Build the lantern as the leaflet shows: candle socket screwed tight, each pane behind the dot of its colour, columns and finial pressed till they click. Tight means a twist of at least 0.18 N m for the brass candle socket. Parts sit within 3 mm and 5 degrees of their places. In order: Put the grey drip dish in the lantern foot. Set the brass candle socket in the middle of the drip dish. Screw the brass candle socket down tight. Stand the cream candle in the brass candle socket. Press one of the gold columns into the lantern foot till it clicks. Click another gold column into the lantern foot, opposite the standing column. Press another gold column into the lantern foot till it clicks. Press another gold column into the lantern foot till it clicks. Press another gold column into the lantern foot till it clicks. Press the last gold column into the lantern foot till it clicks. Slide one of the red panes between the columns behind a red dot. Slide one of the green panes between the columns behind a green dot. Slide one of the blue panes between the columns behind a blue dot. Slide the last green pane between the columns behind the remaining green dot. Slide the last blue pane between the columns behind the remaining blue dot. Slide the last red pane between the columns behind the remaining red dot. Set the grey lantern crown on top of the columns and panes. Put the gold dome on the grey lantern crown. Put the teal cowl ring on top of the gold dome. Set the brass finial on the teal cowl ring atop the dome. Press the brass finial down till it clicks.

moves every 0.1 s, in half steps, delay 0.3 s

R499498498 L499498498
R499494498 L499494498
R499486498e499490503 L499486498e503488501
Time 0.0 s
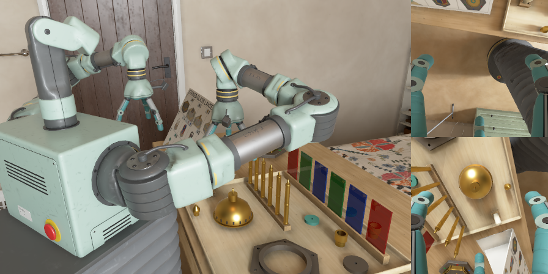C521 R519593466500600500418500557142t500418647i571541647m429541647e561552412 L450584509500600500582500443142t500582647i571459647m429459647e384542524

R499472498e499476503 L499472498e503476501
R499456498e499460503 L499456496e503460501
R497444497e499448503 L499444496e502448499
R497434497e498440501 L499434496e504442499
R499436498e499442503 L499436498e504442499
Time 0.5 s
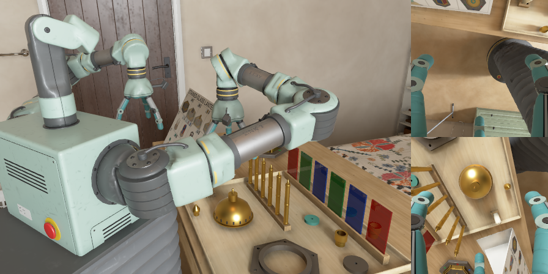C521 R520590466500600500418500557142t500418647i571541647m429541647e561548412 L450581509500600500582500443142t500582647i571459647m429459647e384539524

R499438498e499444503 L499438498e504444499
R499446498e501450502 L499446498e503448501
R499442498e499446503 L499442498e503446501
R499442498e501444502 L499442498e503446501
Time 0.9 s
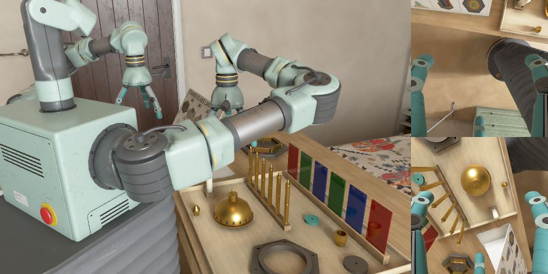C521 R519581466500600500418500557142t500418647i571541647m429541647e561541412 L450572509500600500582500443142t500582647i571459647m429459647e384531524

R499440498e501444502 L497440499e503444501
R499440496e501442502 L497440497e503444501
R499440496e501442502 L499440496e503442501
R499440496e501442502 L499440496e503442501
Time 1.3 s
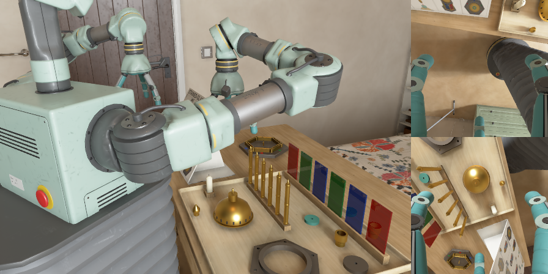C521 R519572466500600500418500557142t500418647i571541647m429541647e561531413 L450563509500600500582500443142t500582647i571459647m429459647e384522524

R499440498e499442503 L499438498e504442501
R499440498e499444503 L499438498e503442501
R499442498e499444503 L499442498e503444501
R497448499e501450502 L499450498e503448501
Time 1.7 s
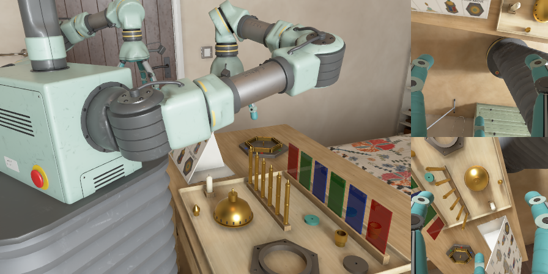C521 R519561466500600500418500557142t500418647i571541647m429541647e561519412 L450552509500600500582500443142t500582647i571459647m429459647e384510524

R497460499e501460502 L499462496e503460503
hold
L499488498
hold
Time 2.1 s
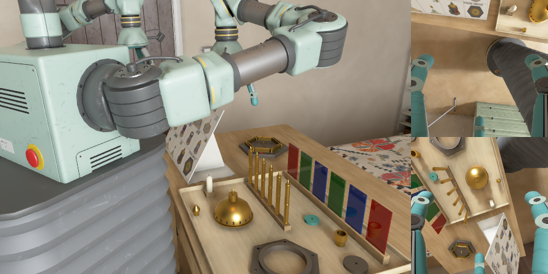C521 R520553466500600500418500557142t500418647i571541647m429541647e561512412 L450544509500600500582500443142t500582647i571459647m429459647e384503524

L499496498
R499494496
hold
hold
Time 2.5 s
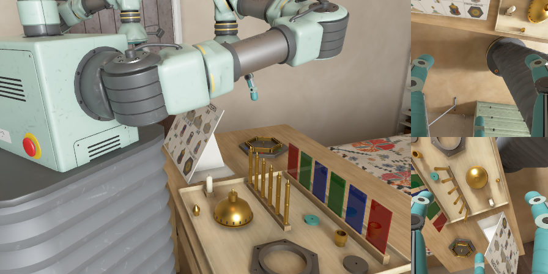C521 R519550466500600500418500557142t500418647i571541647m429541647e561509413 L450541509500600500582500443142t500582647i571459647m429459647e384500524

R512498486500498500500 L499496496500512500500
R528504475500494500500t500504500i497498500m503498500 L499496498500526500500
R549524455500490500500t500512500i490494500m510494500 L499496498500536500500
R565548440500486500500i490494500m510494500 L499496498500538500500
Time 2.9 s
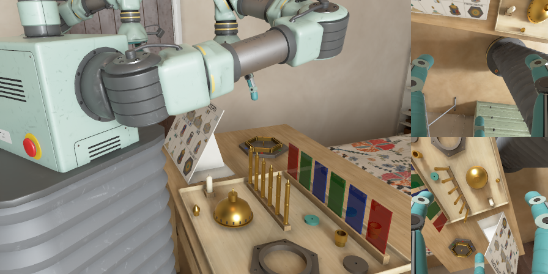C521 R519550466500600500418500557142t500418647i571541647m429541647e561509412 L450541509500600500582500443142t500582647i571459647m429459647e384500524

R577568430500484500500t500509499i491495499m509495499 L499496496500538500500
R582576426500482500500t500506500i491495500m509495500 L499496496500538500500
R584578426500482500500t500505500i490495500m510495500 L499496496500538500500
R582578426500482500500t500506500i490494500m510494500 L499498498500538500500
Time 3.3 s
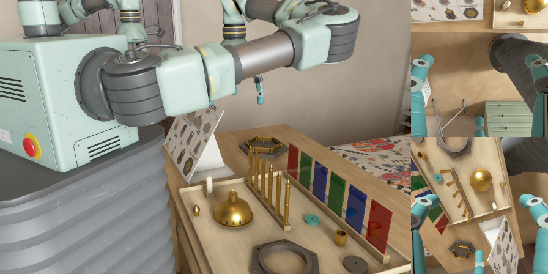C521 R526554461500600500416500554127t500429647i562536647m438536647e565511404 L450541509500600500571500430142t500582647i571459647m429459647e383499524

R580578427500484500500t500507500i490494500m510494500 L499498498500540500500
R580576427502484499500t500508500i490494500m510494500 L497498499500540500500
R580576429499482498500t500508500i490494500m510494500 L497496499500540500500
R582576428499482498500t500508500i490494500m510494500 L497496499500538500500
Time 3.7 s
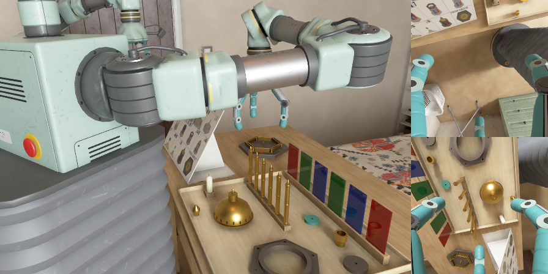C521 R542569447499600500410500543102t500437647i549528647m451528647e571521382 L450541509500600500552500415142t500582647i571459647m429459647e383498523

R582578428499482498500t500508500i496498500m504498500 L497498499499538498500
R582578426500484500500t500509500i496497500m504497500 L497498499499538498500
R580578427500484500500t500511500 L497498499500538500500
R580576427500484500500t500503500i494496499m506496499 L497496499502538499500
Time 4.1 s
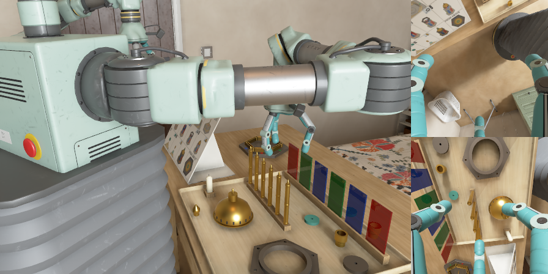C521 R554580437500600500406500535080t500446647i539522647m461522647e571526369 L450541509500600500534500406142t500582647i571459647m429459647e383497523

R580576429501482497500t500511498i483491495m517491495 L497498499502538499500
R580576429501482497500t500503499i496498499m504498499 L497498499500538500500
R580578429501482497500t500502500i505503501m495503501 L496498499500538500500
R578578429499484498500 L496498499500540500500
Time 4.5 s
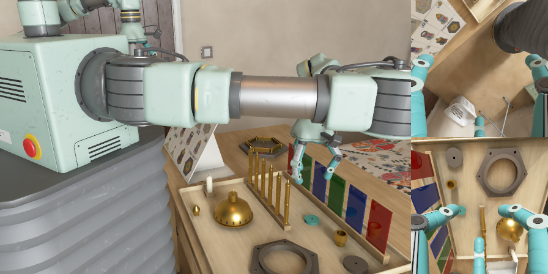C521 R568594425499600500403499526065t500457647i534519647m466519647e569530354 L450541509500600500512500401142t500582647i571459647m429459647e382496523

R575584432499484498500 L496498499500540500500
R565592440500486500500 L497498499500540500500
R547604456500490500500 L497498499500538500500
R527608473e503532522 L497498499500536500500
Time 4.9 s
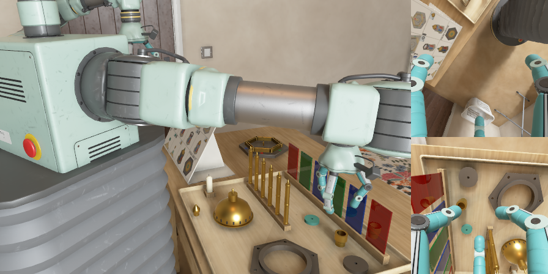C521 R581607413500600500401500516060t500460646i532519646m468519646e566533346 L450541509500600500490500401142t500582647i571459647m429459647e382495522

R509596489501498497500e505532528 L496498499500526500500
R501572496e503526524
R497540499e503516518
R496516501 L496498499
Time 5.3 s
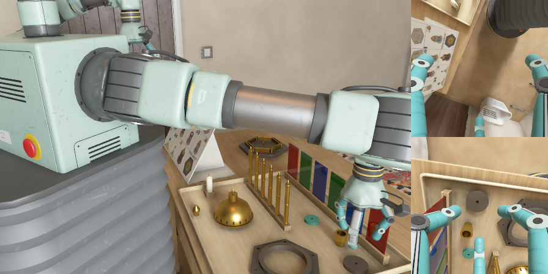C521 R591624405499600500400499509063t500460646i534520646m466520646e566537345 L450541508500600500468500405142t500582647i571459647m429459647e382494522

hold
hold
R497496499
hold
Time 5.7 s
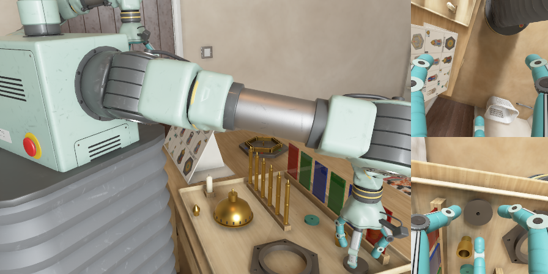C521 R591634404500600500400500509063t500460646i534520646m466520646e566540348 L450541509500600500462500408142t500582647i571459647m429459647e382494522

hold
hold
R496494499 L493496498
R495492497
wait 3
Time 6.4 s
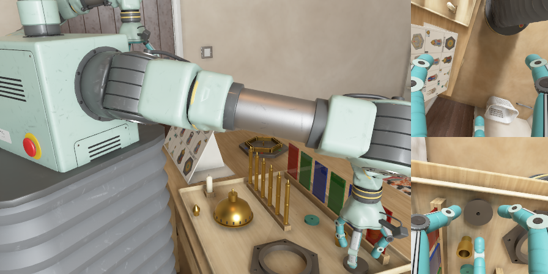C521 R591634404500600500400500509063t500460646i534520646m466520646e566540348 L450541509500600500462500408142t500582647i571459647m429459647e382494522

R499510503
R501524504498498501500
R502536506
R501536504
R499530503
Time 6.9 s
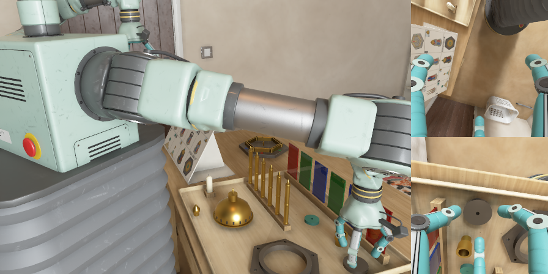C521 R591634404500600500400500509063t500460646i534520646m466520646e566540348 L450541508500600500462500408142t500582647i571459647m429459647e381493522

R497522499
hold
hold
hold
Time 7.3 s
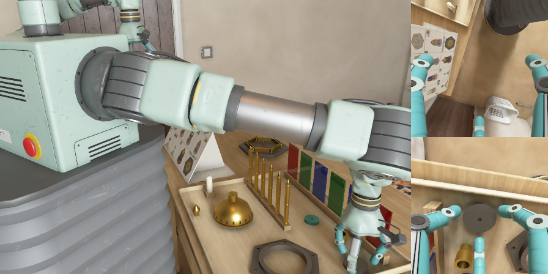C521 R592640405499600499400499508063t500460646i534520646m466520646e567543351 L450541509500600500462500408142t500582647i571459647m429459647e381493522

R497500499t500504500i497498500m503498500
Rt500510500i496498500m508496500
Rt500504500m504498500
R497500499t500499500i496498500m504498500
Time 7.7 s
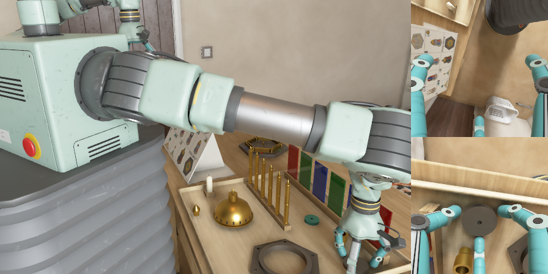C521 R592642405500600500400500508063t500460646i534520646m466519646e566544352 L449541508500600500462500408142t500582647i571459647m429459647e382493522

Ri496498500m504498500
Rt500498500i496498500
Ri496498500
Rt500503499
Rt500506499i493496498m507496498
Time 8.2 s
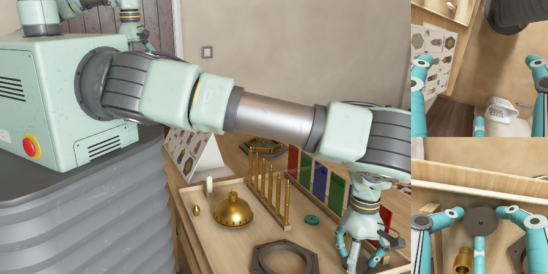C521 R592642405500600500400500508053t500464646i530517646m471516646e566544352 L450541508500600500462500408142t500582647i571459647m429459647e382493522

Rt500508498i490495497m510495497
Rm509495497
Rt500506499i490495497m510495497
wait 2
R497484499
R497464499
R497434499
R498408501
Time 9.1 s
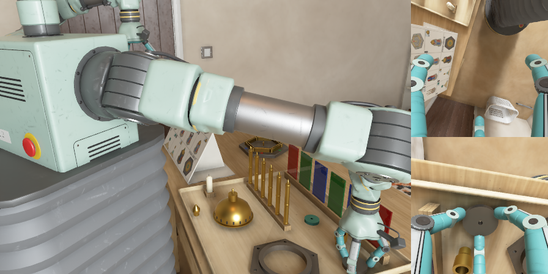C521 R592642405499600500400500508049t500467646i529516646m473516646e566544352 L450541508500600500462500408142t500582647i571459647m429459647e382493522

R497388499
R498376501
R497374499
R497380499
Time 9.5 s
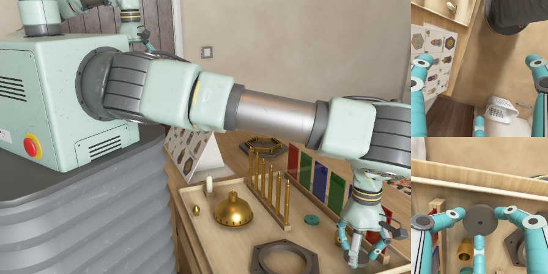C521 R592632405500600500400500508049t500467646i529516646m473515646e566538347 L450541508500600500462500408142t500582647i571459647m429459647e381493522

R497402499
R496428499
R496458501
hold
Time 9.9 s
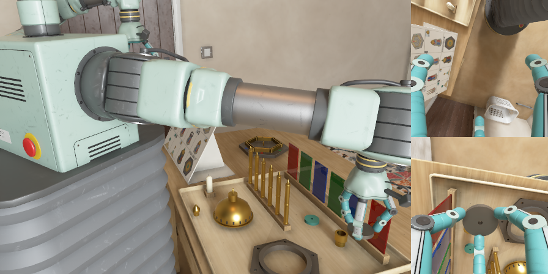C521 R592612405500600500400500508049t500467646i529516646m473515646e565532342 L450541508500600500462500408142t500582647i571459647m429459647e381493522

hold
R497496499
R497496499
hold
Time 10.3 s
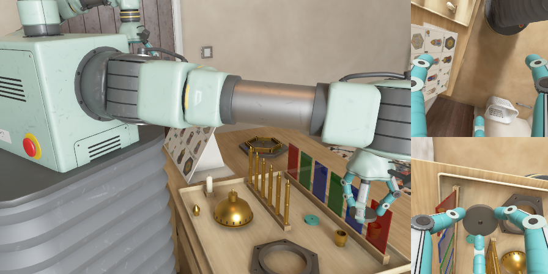C521 R592605405500600500400500508049t500467646i529516646m473515646e565531341 L450541508500600500462500408142t500582647i571459647m429459647e381493522

B502503503
B507513512
B514528525
B520542537
B524551545
